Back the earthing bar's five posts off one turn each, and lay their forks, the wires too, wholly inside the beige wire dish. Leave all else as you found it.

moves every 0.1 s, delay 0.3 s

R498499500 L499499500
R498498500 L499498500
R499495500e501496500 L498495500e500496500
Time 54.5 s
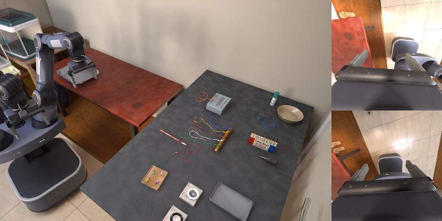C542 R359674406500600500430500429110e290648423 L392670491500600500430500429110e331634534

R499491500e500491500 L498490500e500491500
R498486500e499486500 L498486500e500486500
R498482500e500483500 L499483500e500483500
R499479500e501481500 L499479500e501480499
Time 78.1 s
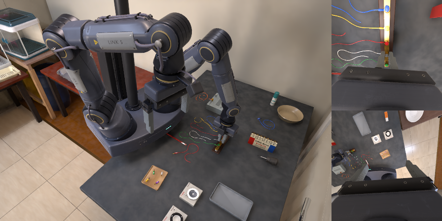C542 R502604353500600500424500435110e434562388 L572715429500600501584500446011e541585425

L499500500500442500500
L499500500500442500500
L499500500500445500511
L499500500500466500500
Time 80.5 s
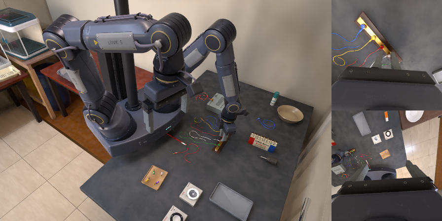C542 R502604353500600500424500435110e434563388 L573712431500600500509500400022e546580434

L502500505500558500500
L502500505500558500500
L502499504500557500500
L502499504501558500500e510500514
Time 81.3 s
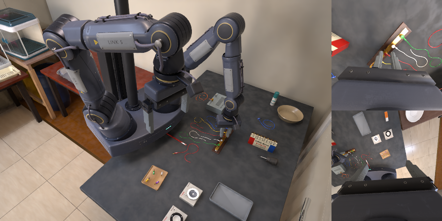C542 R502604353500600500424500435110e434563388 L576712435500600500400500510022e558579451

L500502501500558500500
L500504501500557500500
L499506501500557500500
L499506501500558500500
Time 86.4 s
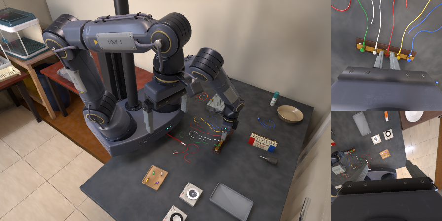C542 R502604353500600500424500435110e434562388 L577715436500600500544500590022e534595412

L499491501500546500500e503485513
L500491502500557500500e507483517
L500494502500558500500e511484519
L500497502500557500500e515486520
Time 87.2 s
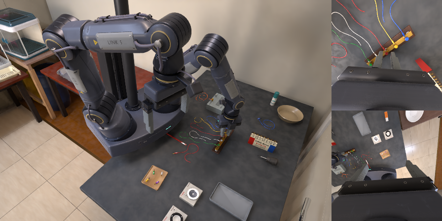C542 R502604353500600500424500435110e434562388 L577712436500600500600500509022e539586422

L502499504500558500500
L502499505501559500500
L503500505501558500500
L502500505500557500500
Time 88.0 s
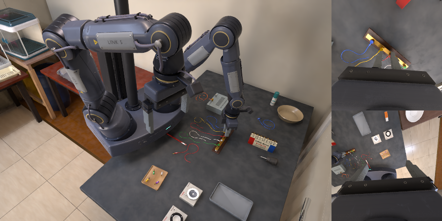C542 R502604353500600500424500435110e434562388 L579712439501600500491500400022e554579442

L503499504500558500500
L502500504500557500500e507501513
L502500504500557500500e507501513
L501499503501557499500e508501516
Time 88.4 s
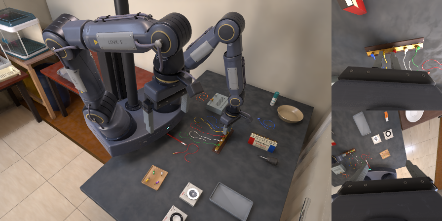C542 R502604353500600500424500435110e434562388 L580712441500600500417500445022e559579452

L501499503500557499500
L500501502500557500500
L500503501500557500500
L500504501500558500500
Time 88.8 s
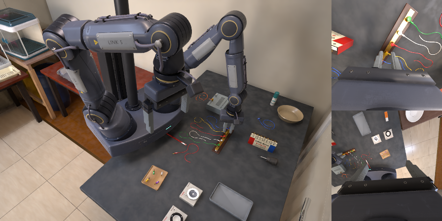C542 R502604353500600500424500435110e434562388 L581712442500600500404500528022e562579459

L499505501500557500500e510507509
L499506500500558500500
L499505500500554500500
L499502501500534500500
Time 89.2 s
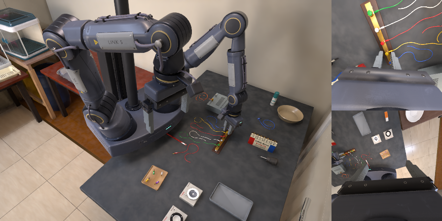C542 R502604353500600500424500435110e434562388 L582714443500600500460500592022e567581466

hold
L499499500500501500500
hold
L499499500500500500478
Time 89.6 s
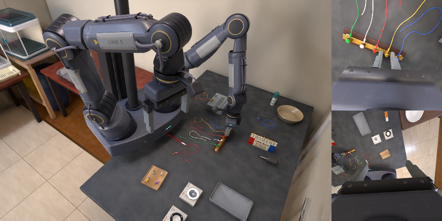C542 R502604353500600500424500435110e434562388 L582716443500600500531500595022e571584470

hold
hold
hold
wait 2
L499499500500496499500
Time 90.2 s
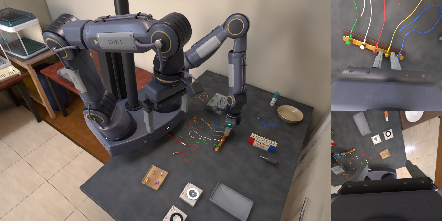C542 R502604353500600500424500435110e434562388 L582716443500600500533500594022e571584470

L499500500499475499500
L498500500499452500500
L498500500500443500500
L498500500500440500500
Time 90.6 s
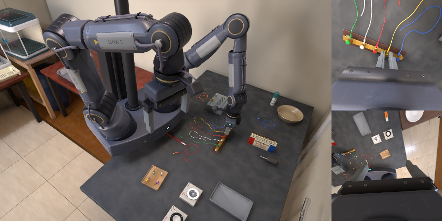C542 R502604353500600500424500435110e434562388 L582716443500600501530499595011e571584470

L498500500500440500500
L498500500500441500500
L498500501500440500500
L498500501500440500500
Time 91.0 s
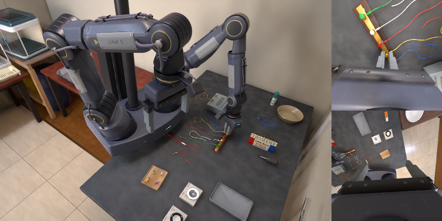C542 R502604353500600500424500435110e434562388 L582716443501600500453500588011e568582463

L498500501500440500500e491499482
L498500501499442500500
L498500500499440500500
L498500501500441500500
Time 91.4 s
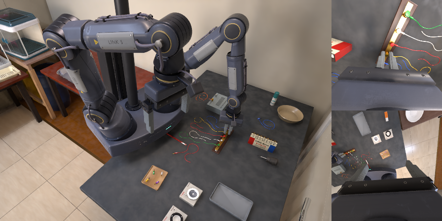C542 R502604353500600500424500435110e434562388 L582716443500600500402500517011e565582457

L498500500500442501500
L498500500500441501500
L498500500500440500500
L498500500500441500500e490503479
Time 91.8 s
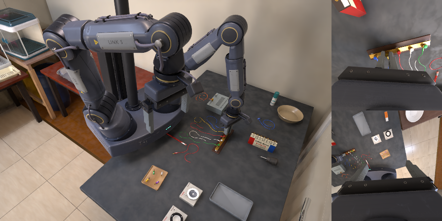C542 R502604353500600500424500435110e434563388 L582716443501600500425501434011e561581450

L498500500500442500500
L497500500499441500500
L497500500499441500500
L498500500500441500500
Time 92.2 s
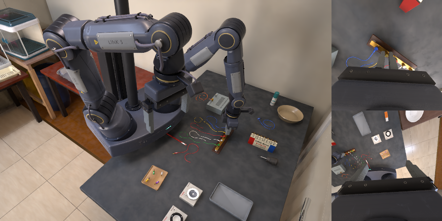C542 R502604353500600500424500435110e434562388 L582716443500600500505500400011e557582442

L498500500500442500500e485510473
L498500500499442500500
L498500500499440500500
L498500500500442500500
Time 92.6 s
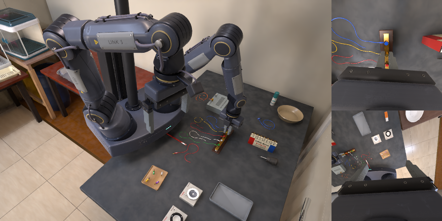C542 R502604353500600500424500435110e434562388 L582716443501600501587500451011e551586431

L498500500500441500500
L498500500500441500500e486516477
L498500500500441500500
L498500500500444500511
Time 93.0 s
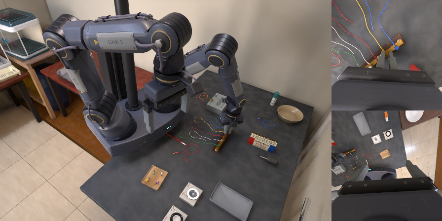C542 R502604353500600500424500435110e434562388 L582715443500600500596500528011e547589423

L498500500500466500500
L498500500500489500500
hold
L499499501500504500500
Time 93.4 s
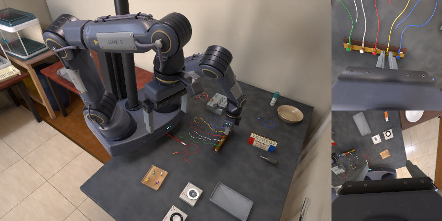C542 R502604353500600500424500435110e434562388 L582715443500600500540500592011e541595415

L500494501500525500500e500494505
L500490501500547500500e501486512
L499492501500555500500
L500495502500558500500
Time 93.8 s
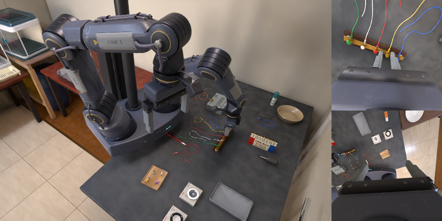C542 R502604353500600500424500435110e434562388 L581715443500600500533500595022e541596415

L500498502500558500500
L501499503500559500500
L501499503500558500500
L502499503500558500500
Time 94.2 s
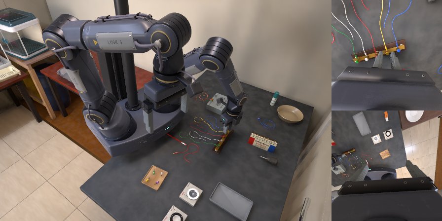C542 R502604353500600500424500435110e434562388 L581712443500600500589500545022e543589422

L502499504501559500500
L502499505501558500500
L502499505500558500500
L503500505500558500500
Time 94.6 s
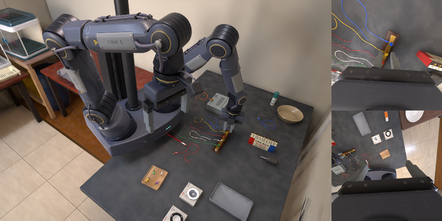C542 R502604353500600500424500435110e434562388 L582712444500600500591500459022e550583433

L502500505500558500500e511498519
L502499504500558500500
L502499505500558500500
L503499505501556500500
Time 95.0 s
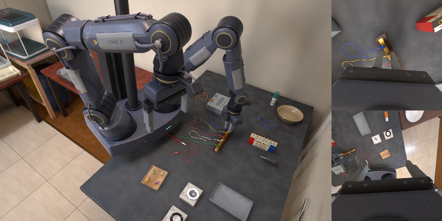C542 R502604353500600500424500435110e434562388 L583712446501600500527500404022e556580444

L503499505501558500500
L502499504500557500500
L501499504500558500500
L501500504500557500500
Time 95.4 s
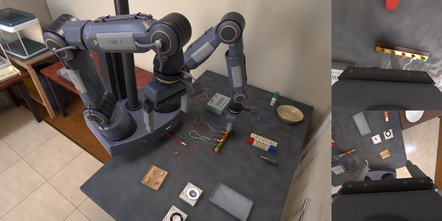C542 R502604353500600500424500435110e434562388 L585712448501600500442500418022e560579452

L501500503500557500500
L501500503501557500500
L500500502501556500500
L500502501500557500500
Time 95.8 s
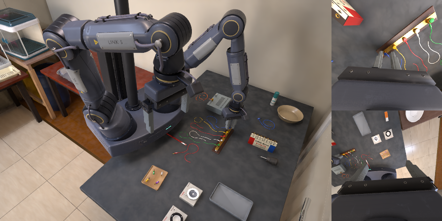C542 R502604353500600500424500435110e434562388 L586712449500600500400500492022e564579462

L500504501500558500500e509506513
L499506501500558500500e509507510
L499506500500558500500
L499504500500554500500
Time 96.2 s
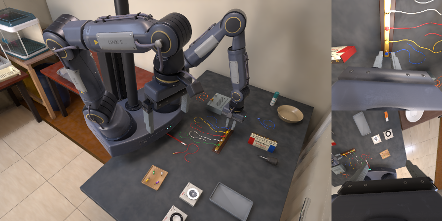C542 R502604353500600500424500435110e434562388 L587713450500600500430500571022e567581469

L499502501500533500500
L499500501500511500500
hold
hold
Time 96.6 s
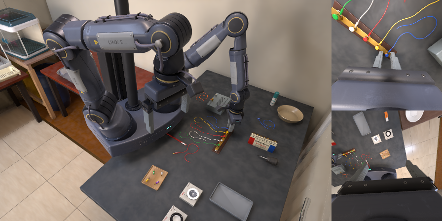C542 R502604353500600500424500435110e434563388 L587715450500600501508499600022e571584474

L499499500499499500478
hold
L499499500500500500500
hold
